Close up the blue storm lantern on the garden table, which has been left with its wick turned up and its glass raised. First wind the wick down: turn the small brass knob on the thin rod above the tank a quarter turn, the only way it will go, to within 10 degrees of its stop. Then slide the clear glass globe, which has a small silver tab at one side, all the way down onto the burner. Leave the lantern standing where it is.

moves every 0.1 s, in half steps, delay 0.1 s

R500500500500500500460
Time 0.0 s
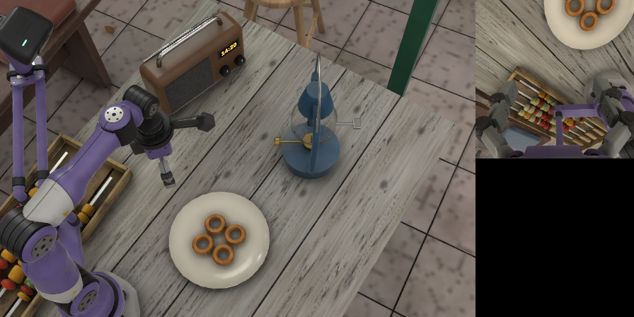C563 R454725363500600500526500403082

R509510511502502496460
R523524530505506490460
R538538547506508482500
R552548560504508472460
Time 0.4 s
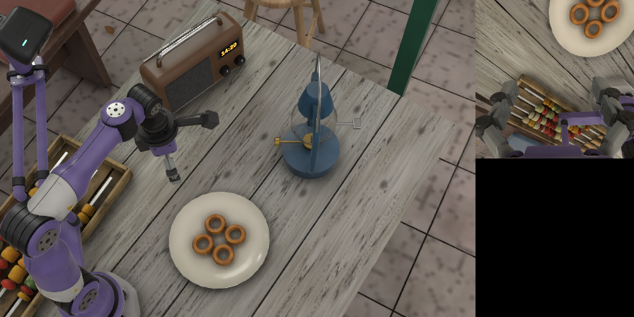C563 R459730369507600502522501403065

R558552561502510464470
R558550561500510461500
R554546558498508462500
R553546557496508463500
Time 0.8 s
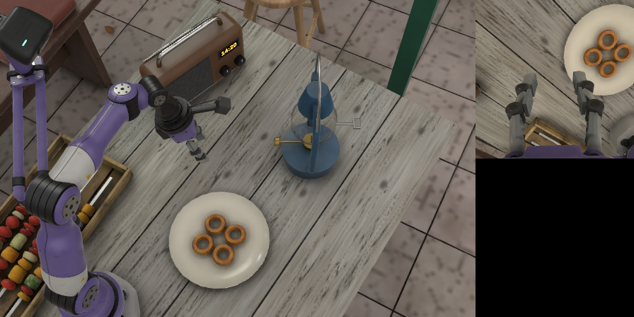C563 R471741382533594500515495401037

R553544552496508463500
R552544551496506463500
R549544550496506463500
R547544547496506463500
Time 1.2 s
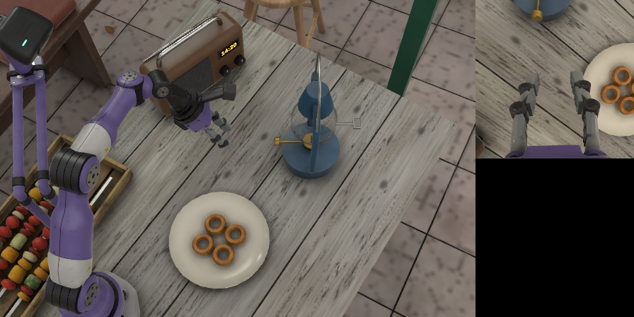C563 R483751393557582494507488401036

R549544538496506463500
R550544528496506463500
R545538517495506465500
R540528508497504472500
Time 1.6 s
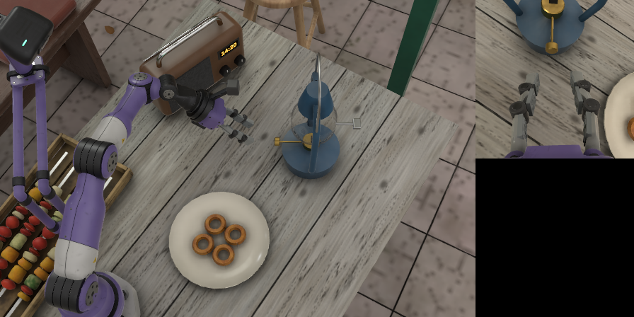C563 R492759398574566488499483401036

R527518502499502482500
hold
hold
R503502501
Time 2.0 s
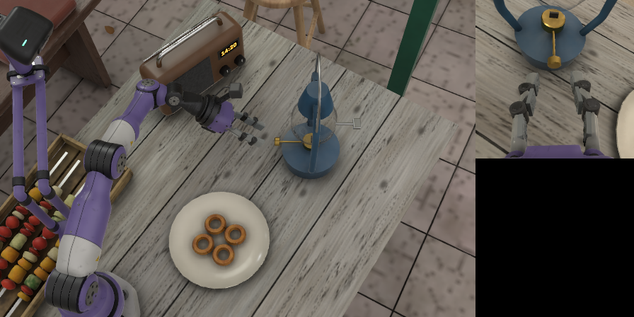C563 R497762399581557486495483402036

R524518497500500496500
R543532493499500491500
R538528493500498493500
R526518496500498496500
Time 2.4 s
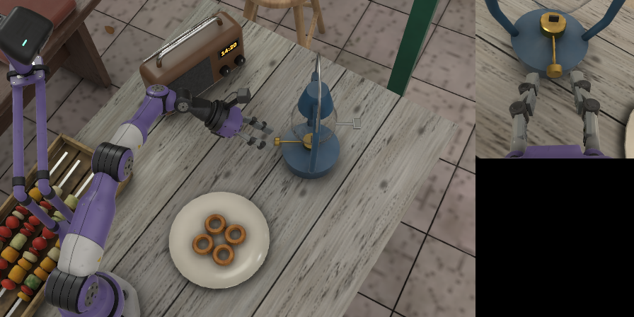C563 R503767398583554486495482402036

R513508499
R504504500
hold
R500500500502500499464
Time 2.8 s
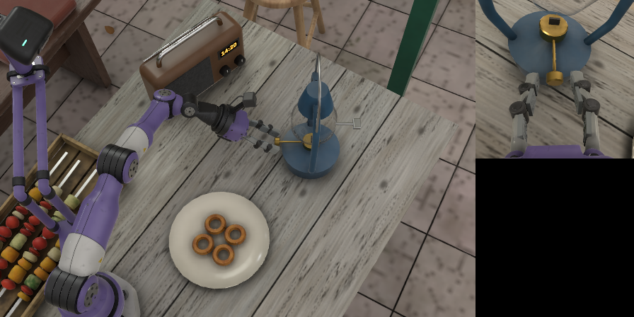C563 R505768397584553486495482402036

hold
R500500500500500500500
hold
hold
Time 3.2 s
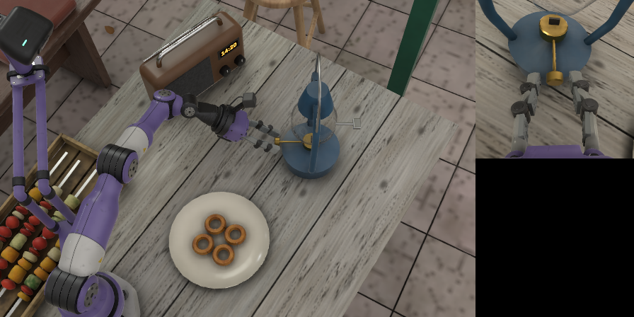C563 R505768397584553486495483402019

hold
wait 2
R500498500515500498500
R500498500531500498500
R499498498537500499500
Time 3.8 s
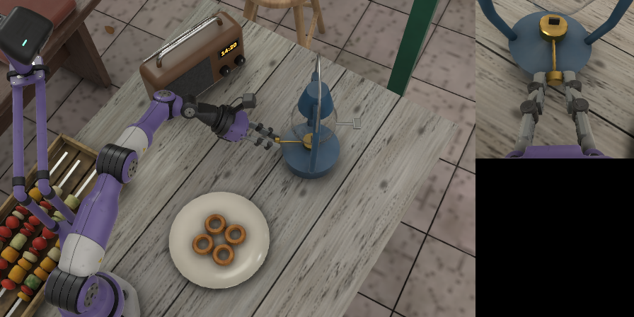C563 R505768397584553491495490401019

R499500498537500499500
R499500498537500499500
R499500498537502499500
R501500497537502499500
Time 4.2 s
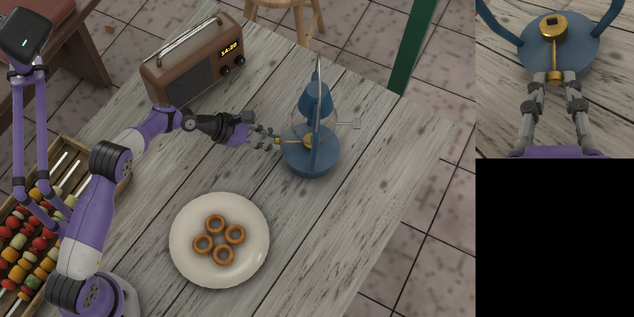C563 R505768397585553506496519402019

R501500497537500499500
R501500497537500499500
R501500497537502499500
R501500497537502499500
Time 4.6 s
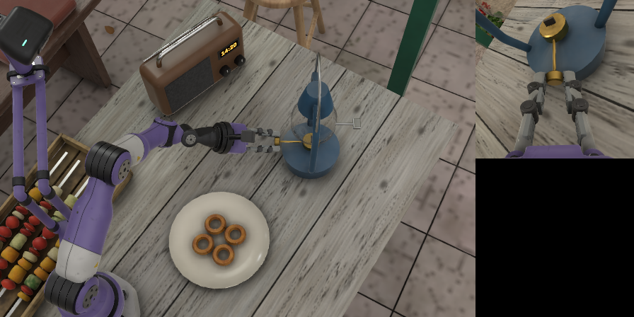C563 R505769397585548519496542409019

R502500499537502499500
R500500500537502499500
R502500499537500499500
R502500499537500499500
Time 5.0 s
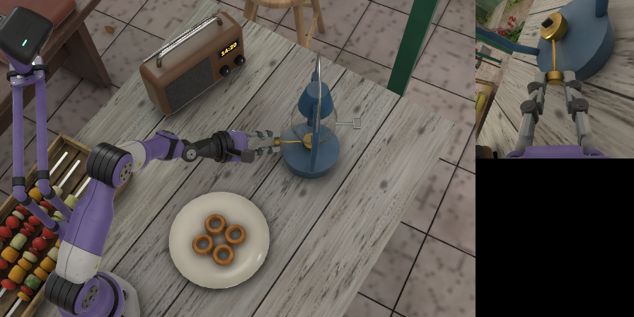C563 R505769397586540531496566425019

R500500500537502499500
R500500500537502499500
R499500498537500499500
R499502498537500499500
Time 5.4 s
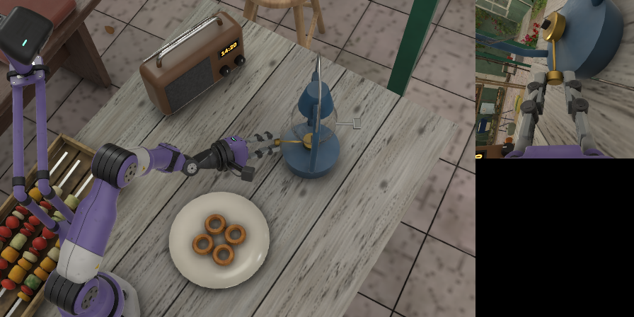C563 R505769396587529541497584446019

R500502500537500499500
R502500499537500499500
R502500499537502499500
R500502500534502498500
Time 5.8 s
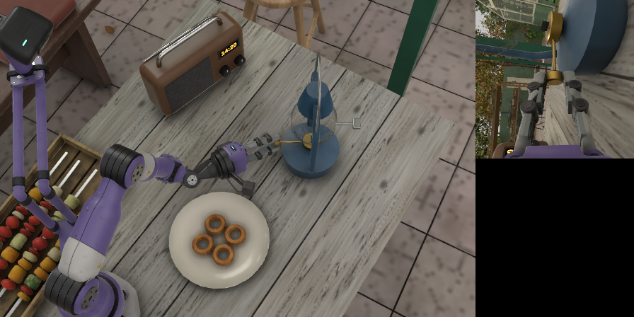C563 R505769396587515548499596472019

R500502500529500499500
R500500500519500500500
hold
R500500500503500501500
